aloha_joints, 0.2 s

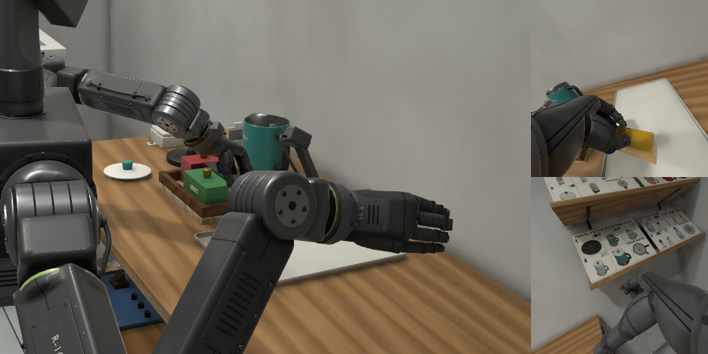R joints 0 61 39 135 -112 67 -95, 451 -323 348, 57 69 -45, 80 -58 13, 81, tips 13 -10 103, 18 89 104, 3 90 105, -11 90 102, -24 88 86. L joints 58 88 -63 134 46 -68 97, 459 331 139, 22 -24 -95, -81 -58 -4, 10, tips 12 -29 105, 18 -53 105, 2 -52 103, -8 -34 56, -18 -33 50. Torso joints 661. Base. Camera -1 -1164 724, 30 89 -34, 95 -31 5
[1.015, 1.527, -1.092, 2.336, 0.809, -1.184, 1.684, 0.13, 0.012, -0.029, 0.105, 0.018, -0.053, 0.105, 0.002, -0.052, 0.103, -0.008, -0.034, 0.056, -0.018, -0.033, 0.050, 0.005, 1.067, 0.675, 2.358, -1.950, 1.163, -1.658, 1.00, 0.013, -0.010, 0.103, 0.018, 0.089, 0.104, 0.003, 0.090, 0.105, -0.011, 0.090, 0.102, -0.024, 0.088, 0.086, 0.661, 0.000, 0.000, 0.000]

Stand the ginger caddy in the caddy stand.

[1.041, 1.531, -1.064, 2.335, 0.864, -1.212, 1.657, 0.00, 0.013, -0.041, 0.101, 0.018, -0.048, 0.103, 0.003, -0.046, 0.100, -0.008, -0.034, 0.056, -0.018, -0.033, 0.050, 0.004, 1.067, 0.676, 2.358, -1.949, 1.163, -1.659, 1.00, 0.013, -0.010, 0.103, 0.018, 0.089, 0.104, 0.003, 0.090, 0.105, -0.011, 0.090, 0.102, -0.024, 0.088, 0.086, 0.661, 0.000, 0.000, 0.000]
